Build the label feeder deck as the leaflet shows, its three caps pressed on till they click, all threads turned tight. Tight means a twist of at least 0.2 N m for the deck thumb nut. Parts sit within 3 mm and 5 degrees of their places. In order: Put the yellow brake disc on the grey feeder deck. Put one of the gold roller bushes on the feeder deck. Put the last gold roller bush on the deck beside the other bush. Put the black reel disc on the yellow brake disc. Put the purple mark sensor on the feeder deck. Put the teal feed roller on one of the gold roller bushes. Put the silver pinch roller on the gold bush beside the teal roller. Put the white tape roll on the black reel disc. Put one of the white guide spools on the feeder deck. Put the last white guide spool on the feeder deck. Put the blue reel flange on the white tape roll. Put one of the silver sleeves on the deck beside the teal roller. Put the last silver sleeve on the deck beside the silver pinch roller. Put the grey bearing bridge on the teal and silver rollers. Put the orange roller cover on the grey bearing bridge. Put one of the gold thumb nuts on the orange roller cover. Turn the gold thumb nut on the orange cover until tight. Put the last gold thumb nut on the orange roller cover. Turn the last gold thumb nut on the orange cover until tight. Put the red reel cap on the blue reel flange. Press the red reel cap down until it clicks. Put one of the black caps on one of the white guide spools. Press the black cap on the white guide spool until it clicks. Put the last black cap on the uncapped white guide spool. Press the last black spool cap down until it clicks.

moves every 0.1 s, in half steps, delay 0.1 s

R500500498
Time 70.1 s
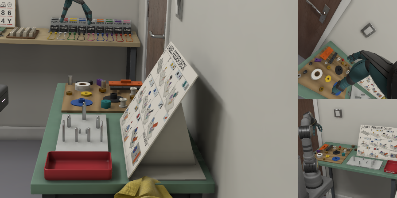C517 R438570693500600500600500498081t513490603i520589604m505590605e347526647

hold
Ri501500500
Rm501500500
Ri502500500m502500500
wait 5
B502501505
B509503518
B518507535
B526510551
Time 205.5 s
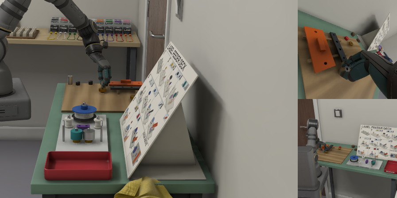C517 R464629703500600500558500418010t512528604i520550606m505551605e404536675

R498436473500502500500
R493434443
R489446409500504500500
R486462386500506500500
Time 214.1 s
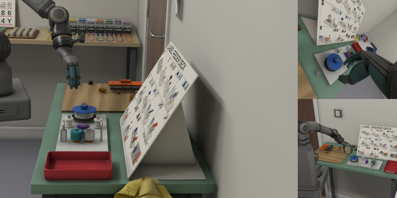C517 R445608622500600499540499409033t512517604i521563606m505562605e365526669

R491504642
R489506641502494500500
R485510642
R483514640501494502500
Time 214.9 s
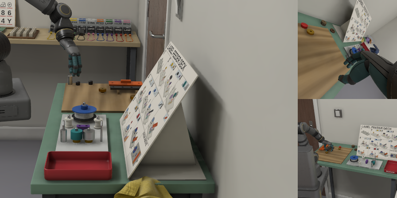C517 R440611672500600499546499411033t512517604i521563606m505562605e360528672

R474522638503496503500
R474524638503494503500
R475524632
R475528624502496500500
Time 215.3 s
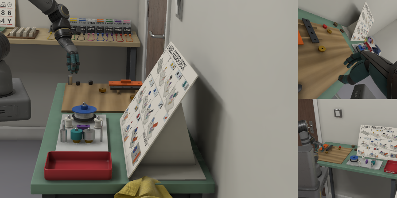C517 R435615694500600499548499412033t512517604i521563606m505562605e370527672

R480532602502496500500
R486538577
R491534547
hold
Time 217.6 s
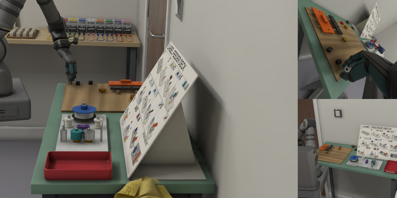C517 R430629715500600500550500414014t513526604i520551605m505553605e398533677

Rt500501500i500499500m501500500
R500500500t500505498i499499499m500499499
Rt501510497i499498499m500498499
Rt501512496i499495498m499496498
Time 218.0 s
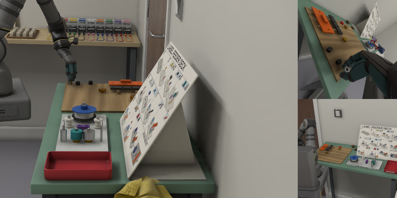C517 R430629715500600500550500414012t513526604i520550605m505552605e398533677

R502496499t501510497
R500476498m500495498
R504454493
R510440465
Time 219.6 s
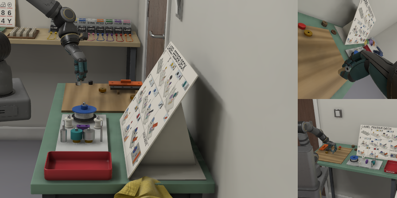C517 R447613659500600501550501414010t513528604i520550605m505551605e364527671

R541488362
R541488362
R543490362
R543490362
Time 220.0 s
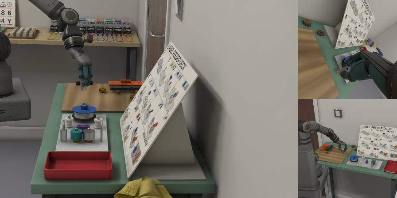C517 R453611636500600501550501414010t513528604i520550605m505551605e369526668

R543490362
R541488362
R541488362
R543488362
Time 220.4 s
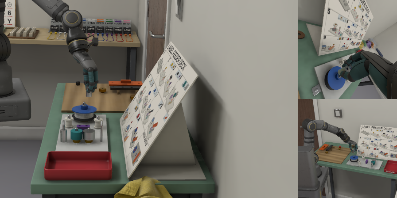C517 R460609613500600501550501414010t513528604i520550605m505551605e379527662

R543490362e559524432
R543490362
R542492366
R540498374
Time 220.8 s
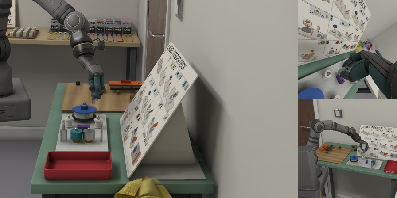C517 R466608593500600500550500414010t513528604i520550605m505551605e389530652

R537506386t500508498
R529518410
R521528439
R513526470
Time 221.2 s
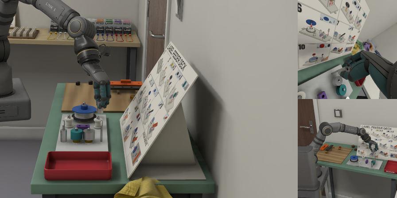C517 R472608571500600500550500414010t513528604i520550605m505551605e397538639

R507516489
hold
hold
hold
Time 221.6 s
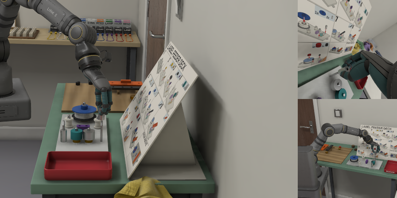C517 R473611569500600500550500414010t513528604i520550605m505551605e399540636

hold
hold
R501498502
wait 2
R503502503
R503506503
R503508503
R501512502
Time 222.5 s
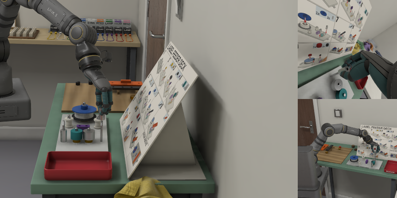C517 R474611569500600500550500414010t513528604i520550605m505551605e399540637

R502516500
R500524500
R500534500
R500544502
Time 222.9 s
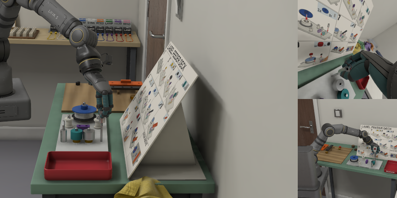C517 R474613569500600500550500414010t513528604i520550605m505551605e400541636

R500552502
R501554502
R500552500
R500544500
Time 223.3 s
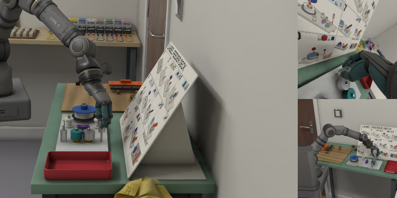C517 R474622569500600500550500414010t512528604i520550605m505551605e403543635

R500530500
hold
hold
hold
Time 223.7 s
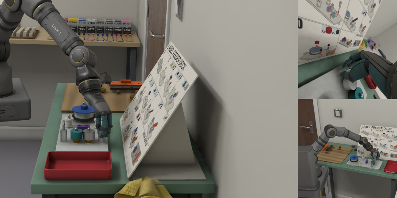C517 R474628569500600500550500414010t512528604i520550605m505551605e405545635

hold
hold
hold
R500502500
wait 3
Rt501504499i500498499m500498499
Rt500499500i500499500m500500501
Ri500501500m500501500
Rt500499500i500502500m500502500
Rt500498500i500503500m500503500
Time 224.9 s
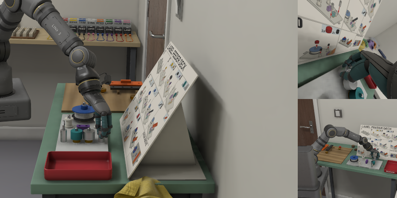C517 R474628569500600500550500414013t513526604i520550605m505552605e405545635

Rt500497500i500503500m500503500
R502498500t500491500i500510500m500509500
Rt500488500i500513500m500511500
Rm500510500
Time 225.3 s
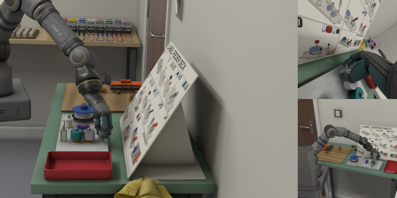C517 R474628569500600500550500414025t512521604i520557605m505558605e405545635

hold
hold
hold
R500486502
R500464502
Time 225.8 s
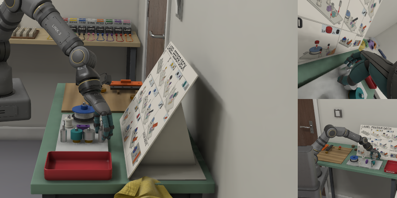C517 R474628569500600500550500414041t512513604i520566605m505566605e405545635

R500438502
R501416502
R503418521500502500500
R507432555500506500500e477468536
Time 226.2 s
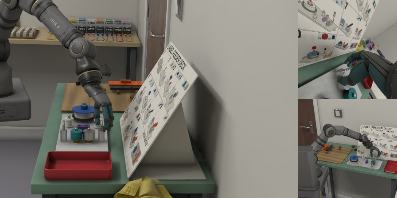C517 R474620569500600500550500414041t512513604i520566605m505566605e402542636

R511458591500508500500
R513482618500510502500
R514500633500512502500
R514508641500512500500
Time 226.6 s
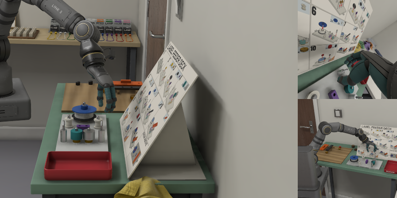C517 R475611581500600500547500412041t512513604i520566605m505566605e399537644

R515512643500514500500
R515514643502514500500
R516514641502514500500
R516514641502512500500
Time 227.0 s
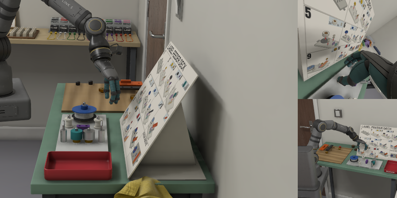C517 R477613602500600500541499409041t512513604i520566605m505566605e398533654

R516514641500512500500
R515514643500512500500
R515514643500514500500
R515514643502514500500e527512527
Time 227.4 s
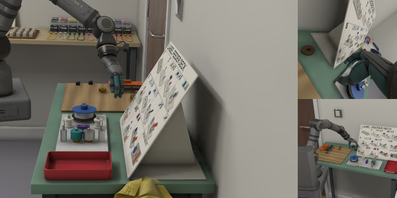C517 R479615626500600500534500406041t512513604i520566605m505566605e399533661

R516514641502514500500
R516514641501512502500
R516514641500512502500
R515514643500512500500
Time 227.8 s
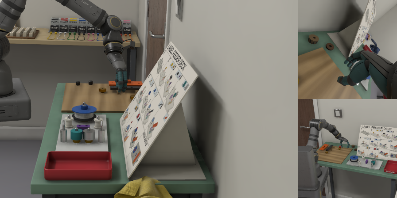C517 R482618653500600500526500403041t512513604i520566605m505566605e404535666

R514516641500514500500
R514514641500514500500
R513516635500512500500
R513520628502512500500
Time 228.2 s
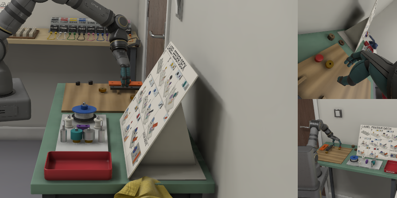C517 R484620677500600500518500402041t512513604i520566605m505566605e411541674

R512526608502510500500
R508534580
R505532548500504500500
R503520523
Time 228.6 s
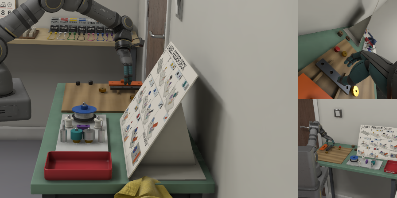C517 R486624696500600500512500401041t512513604i520566605m505566605e418550683

hold
hold
hold
hold
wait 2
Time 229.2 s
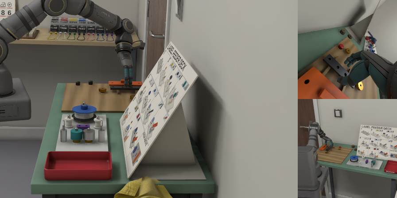C517 R487627699500600500511500401041t512513604i520566605m505566605e419553685

R500498498
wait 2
R500506498t500505500i500495500m500495500
R500514498
R500520498t500505500
R500518498t500504500i500496500m500495500
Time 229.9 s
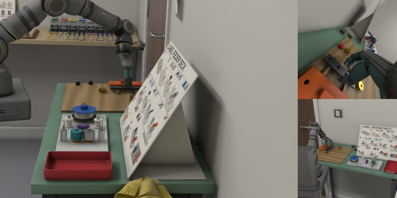C517 R487628699500600500511500401033t512516604i520562605m505562605e419553685

R500514498t500504500i500496500
R500510498i500496500m500496500
Rt500504500i500496500m500495500
Rt500504500i500496500
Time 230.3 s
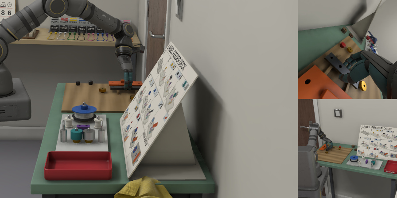C517 R487630699500600500511500401026t513520604i520558605m505558605e420554686

Rt501500500i499500500m500501500
Rt501504499i499499499m500499499
Rt501509498i499497499m500497499
Rt501511497i499495499m500495498
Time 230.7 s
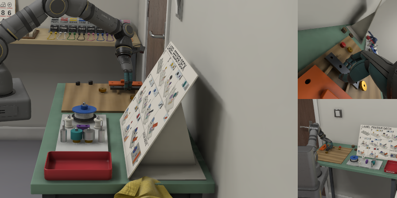C517 R487631699500600500511500401024t513521604i520557605m505557605e420554686

Rt500510498
R500496500i500494499m500495499
R500478500e498492491
R499456496i500495499e491482486
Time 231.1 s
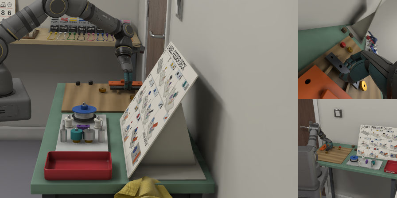C517 R487631699500600500511500401022t513522604i520556605m506556605e420554686

R496438474t501510498m499495498
R490434448
R483446416
R478464392
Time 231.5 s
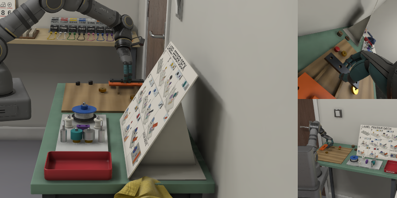C517 R486622696500600500511500401022t512521604i520556605m505556605e418549682

R476478375
R474486366
R473488364
R473490364
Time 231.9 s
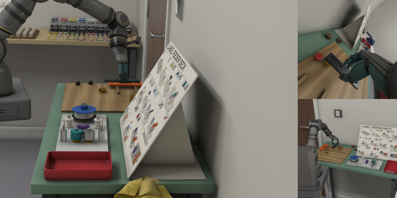C517 R482617674500600500511500401022t513521604i520556605m505556605e410540674

R473490364
R473490364500502500500
R473490364
R473490364
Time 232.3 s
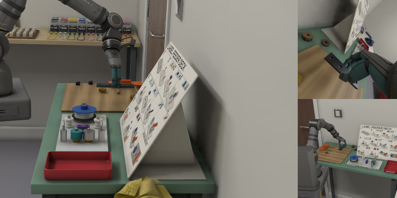C517 R477616651500600500511500401022t513521604i520556605m505556605e403534667

R473492364
R473490364
R473490364
R473490364
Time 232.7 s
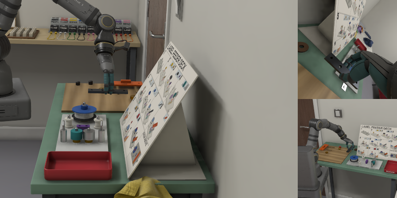C517 R473614628500600500510500401022t513521604i520556605m505556605e398532662

R473490364
R473490364e497504462
R473490364
R473490364
